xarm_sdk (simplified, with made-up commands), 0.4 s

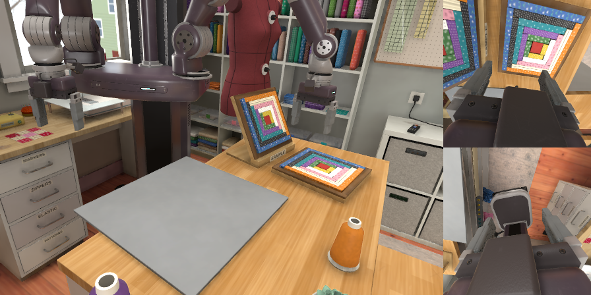R 332 -104 861, 0 0 -100, 0 -100 0, 94. L 134 569 858, 0 1 -100, 57 82 1, 94. Base. Camera 967 407 1130, -90 -11 -41, -15 99 5
right.set_servo_cartesian([331.5, -104.0, 860.9, -179.9, -0.1, 0.0])
right.set_gripper_position(850)
left.set_servo_cartesian([133.7, 568.9, 858.2, 179.5, -0.3, 145.5])
left.set_gripper_position(848)
base.move(0.0, 0.0, 0.0)

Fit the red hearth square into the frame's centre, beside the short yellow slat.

right.set_servo_cartesian([331.6, -103.8, 861.0, -179.8, -0.2, 0.0])
left.set_servo_cartesian([128.2, 546.1, 874.1, 180.1, -0.4, 145.5])
left.set_gripper_position(850)
base.move(0.1, 0.0, 0.0)
